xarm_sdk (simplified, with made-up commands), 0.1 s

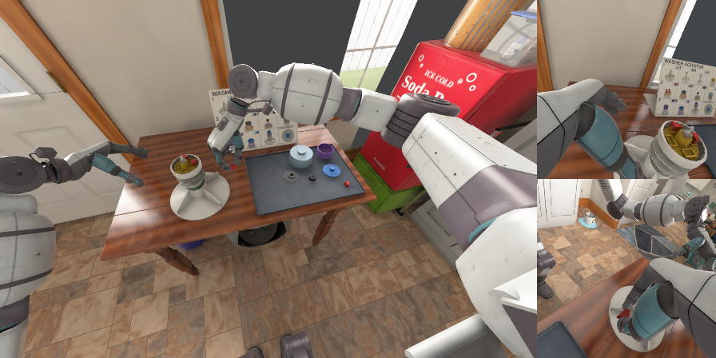R 646 -30 955, -6 -6 -100, -32 95 -4, 4, tips 21 41 153, 24 76 155, 9 56 79. L 722 267 959, 0 -70 -71, -100 -1 0, 119, tips 21 14 152, 30 -130 154, 6 -130 154. Base. Head -17 51. Camera 203 -23 1402, 60 -19 -78, -30 -95 0
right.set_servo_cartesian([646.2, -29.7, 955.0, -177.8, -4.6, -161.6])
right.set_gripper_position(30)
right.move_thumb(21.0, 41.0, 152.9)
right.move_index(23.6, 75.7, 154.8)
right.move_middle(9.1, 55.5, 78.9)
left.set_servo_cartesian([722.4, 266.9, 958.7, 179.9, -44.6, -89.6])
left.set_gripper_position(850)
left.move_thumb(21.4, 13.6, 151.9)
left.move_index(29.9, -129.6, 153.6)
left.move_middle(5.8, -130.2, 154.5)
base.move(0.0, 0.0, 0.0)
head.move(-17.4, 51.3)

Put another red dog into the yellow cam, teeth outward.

right.set_servo_cartesian([657.3, 23.6, 968.1, -177.8, -4.6, -169.6])
right.set_gripper_position(0)
right.move_thumb(24.0, 54.0, 148.9)
right.move_index(25.7, 61.9, 150.6)
right.move_middle(9.1, 54.7, 79.5)
left.set_servo_cartesian([722.6, 267.0, 959.0, 180.0, -44.6, -89.6])
left.move_thumb(21.3, 13.5, 151.9)
left.move_middle(5.8, -130.1, 154.5)
